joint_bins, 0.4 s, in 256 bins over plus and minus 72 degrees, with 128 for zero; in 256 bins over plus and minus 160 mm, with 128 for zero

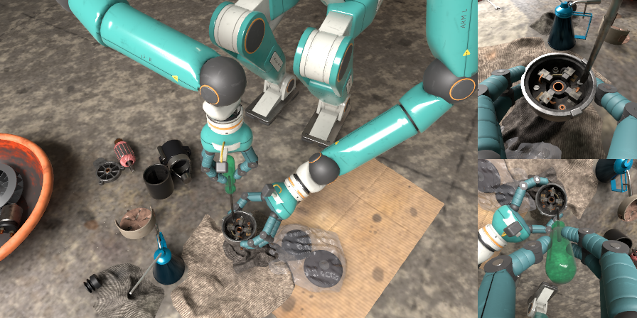R joints 111 27 -84 90 66 -81 150, 485 60 266, -2 -2 -100, 51 -86 1, 13, tips 0 -15 145, 12 12 145, -12 18 146. L joints 42 29 -40 74 -104 -12 -145, 494 85 80, 72 -49 -49, -57 -82 -2, 72, tips 0 46 145, 12 -43 146, -12 -43 146. Torso joints 20. Camera 828 325 846, -51 -36 -78, -54 84 -4

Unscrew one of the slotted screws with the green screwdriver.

129 128 128 127 128 128 123 0 128 128 128 128 128 128 128 128 128 128 128 128 128 128 128 128 116 128 128 128 128 128 128 128 128 128 128
